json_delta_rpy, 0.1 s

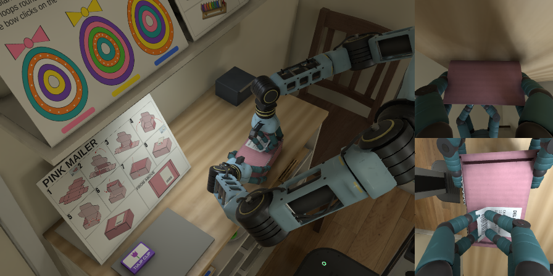R 437 -20 74, -12 -1 -99, 99 9 -12, 5, tips 18 -12 129, 19 9 128, -19 9 128, -19 -11 129. L 446 63 40, 5 -82 -57, 100 7 -1, 105, tips 19 61 131, 19 -60 131, -19 -60 131, -19 60 131. Base. Camera 46 809 1066, 41 -54 -73, -80 -60 -1

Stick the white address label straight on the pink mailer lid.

{"right": {"position": {"x": -1.5, "y": -0.2, "z": 0.3}, "grip": 0.21, "thumb": {"thumb_x": 0.0, "thumb_y": -5.4, "thumb_z": 0.4}, "index": {"index_x": 0.0, "index_y": 6.4, "index_z": 0.5}, "middle": {"middle_x": 0.0, "middle_y": 6.2, "middle_z": 0.4}, "ring": {"ring_x": 0.0, "ring_y": -5.5, "ring_z": 0.1}}, "left": {"grip": 0.81}}
